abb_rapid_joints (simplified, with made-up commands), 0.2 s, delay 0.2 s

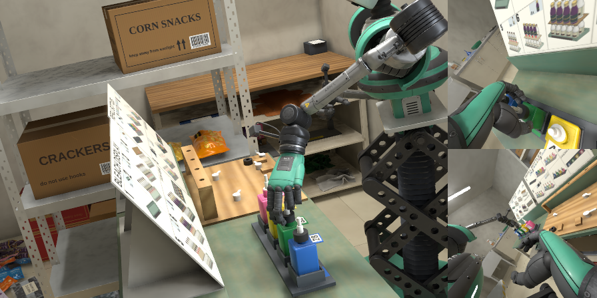R joints -27 12 -2 139 95 -79 14, 197 -6 183, -59 81 -1, 81 59 -1, 51, tips 15 14 124, 24 80 126, 6 80 125, -10 40 66, -21 39 60. L joints 29 119 -50 115 62 -55 101, 344 597 130, 1 -1 -100, -30 -95 0, 45, tips 15 -17 125, 24 -76 125, 6 -77 126, -10 -40 66, -22 -39 59. Torso joints 256. Base. Camera 200 1676 707, 22 -91 -34, -97 -17 -17
T_ROB_R: MoveAbsJ [-27.3,11.6,-2.1,138.7,95.1,-79.5,14.3], v10, fine, tool0;
T_ROB_R: g_MoveTo 51.1;
T_ROB_R: Set_thumb [15.1,13.8,124.5];
T_ROB_R: Set_index [23.7,79.8,125.6];
T_ROB_R: Set_middle [6.4,80.0,125.4];
T_ROB_R: Set_ring [-9.7,39.9,66.1];
T_ROB_R: Set_little [-21.5,38.9,59.6];
T_ROB_L: MoveAbsJ [28.7,118.7,-50.4,115.2,62.0,-55.4,101.1], v10, fine, tool0;
T_ROB_L: g_MoveTo 45.2;
T_ROB_L: Set_thumb [15.1,-16.6,124.7];
T_ROB_L: Set_index [24.0,-76.3,125.4];
T_ROB_L: Set_middle [6.4,-77.3,125.8];
T_ROB_L: Set_ring [-10.2,-40.4,65.8];
T_ROB_L: Set_little [-21.7,-39.5,59.4];
Set_torso [256.4];
Set_base [0.0,0.0,0.0];

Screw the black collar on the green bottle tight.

T_ROB_R: g_MoveTo 51.0;
T_ROB_R: Set_thumb [15.4,13.4,124.5];
T_ROB_R: Set_index [23.7,80.0,125.6];
T_ROB_R: Set_middle [5.9,79.4,125.4];
T_ROB_R: Set_ring [-9.7,40.0,66.1];
T_ROB_R: Set_little [-21.4,39.2,59.8];
T_ROB_L: MoveAbsJ [23.9,92.1,-27.1,96.0,64.0,-104.3,131.5], v600, fine, tool0;
T_ROB_L: Set_thumb [15.4,-16.0,124.8];
T_ROB_L: Set_index [23.8,-75.9,125.4];
T_ROB_L: Set_ring [-10.2,-39.8,66.2];
T_ROB_L: Set_little [-21.5,-39.5,59.5];
Set_base [0.0,-0.2,0.0];
